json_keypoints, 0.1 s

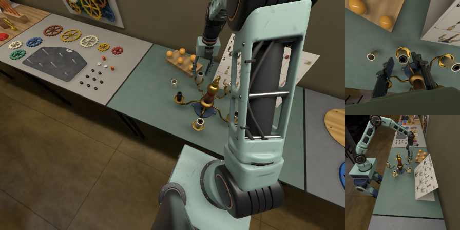R 522 236 150, -1 0 -100, 42 -91 0, 61. Base. Camera -24 161 683, 40 18 -90, 42 -91 0
{"arm": {"points": [522.6, 236.3, 270.2, 504.8, 272.5, 150.2, 538.8, 199.5, 150.2]}, "base": [0.0, 0.0, 0.000]}

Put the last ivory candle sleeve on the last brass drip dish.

{"arm": {"points": [514.1, 260.9, 301.4, 494.4, 296.7, 181.5, 532.4, 224.7, 181.4]}, "base": [0.1, 0.0, 0.000]}
